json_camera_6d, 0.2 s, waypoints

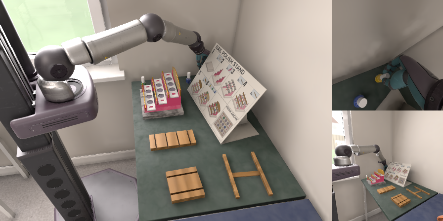R 207 -259 1325, 3 75 66, 70 -49 52, 10, tips 15 32 125, 24 57 126, 6 58 126, -10 43 56, -22 42 51. Base. Camera 1544, -3 -75 -67
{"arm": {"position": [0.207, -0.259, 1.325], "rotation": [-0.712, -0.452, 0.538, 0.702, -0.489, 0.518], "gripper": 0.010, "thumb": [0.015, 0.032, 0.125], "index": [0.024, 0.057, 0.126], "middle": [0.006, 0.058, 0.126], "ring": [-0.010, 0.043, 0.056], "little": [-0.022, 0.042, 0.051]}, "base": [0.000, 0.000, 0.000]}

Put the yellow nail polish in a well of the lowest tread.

{"arm": {"position": [0.174, -0.281, 1.286], "rotation": [-0.768, -0.409, 0.493, 0.640, -0.524, 0.562], "gripper": 0.000, "thumb": [0.015, 0.042, 0.122], "index": [0.023, 0.054, 0.125], "middle": [0.006, 0.052, 0.124], "ring": [-0.010, 0.043, 0.056], "little": [-0.021, 0.042, 0.051]}, "base": [0.000, 0.000, 0.000]}
